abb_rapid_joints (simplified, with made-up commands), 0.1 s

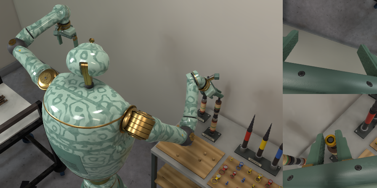R joints 42 23 -19 95 31 -119 -89, 596 -380 344, 54 -53 -65, -69 -72 1, 20. L joints 124 80 -100 103 153 -139 78, 372 459 478, 0 0 -100, 0 100 0, 110. Torso joints 433. Base. Camera -656 -718 1536, 60 40 -69, 55 -84 -1
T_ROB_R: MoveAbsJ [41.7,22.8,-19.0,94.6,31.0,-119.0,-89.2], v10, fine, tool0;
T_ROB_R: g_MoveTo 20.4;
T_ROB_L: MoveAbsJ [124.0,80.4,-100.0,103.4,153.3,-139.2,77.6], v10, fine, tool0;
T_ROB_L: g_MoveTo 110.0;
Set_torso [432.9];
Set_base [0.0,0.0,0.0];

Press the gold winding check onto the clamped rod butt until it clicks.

T_ROB_R: MoveAbsJ [40.7,23.4,-19.9,93.9,30.2,-116.7,-88.9], v40, fine, tool0;
T_ROB_R: g_MoveTo 10.6;
T_ROB_L: MoveAbsJ [123.9,80.2,-100.0,103.3,153.3,-139.2,77.6], v10, fine, tool0;
Set_base [0.0,-0.1,0.0];
